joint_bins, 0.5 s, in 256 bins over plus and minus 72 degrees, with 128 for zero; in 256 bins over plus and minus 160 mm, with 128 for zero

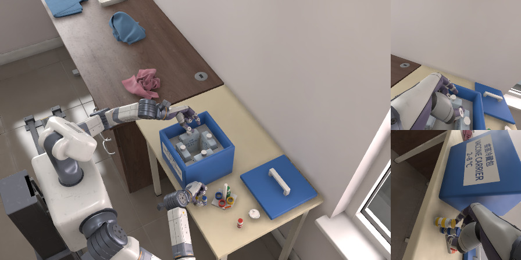R joints 33 33 -62 120 7 -69 0, 504 -65 46, 52 -30 -80, 50 87 0, 19, tips 15 23 125, 15 71 126, 6 43 74, -10 40 66, -22 39 60. L joints 43 39 -30 125 33 -81 97, 580 132 289, 38 -66 -65, -87 -50 0, 20, tips 15 -22 124, 15 -71 125, 6 -43 74, -10 -41 66, -21 -39 59. Torso joints 636. Base. Camera 62 -807 1557, 31 56 -77, 87 -49 -1

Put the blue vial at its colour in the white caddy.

127 128 128 126 127 130 128 0 128 134 128 129 119 128 128 128 128 128 128 128 128 128 128 128 128 128 128 128 128 128 52 128 128 128 128 128 128 128 128 128 128 128 128 128 128 128 128 128 128 128
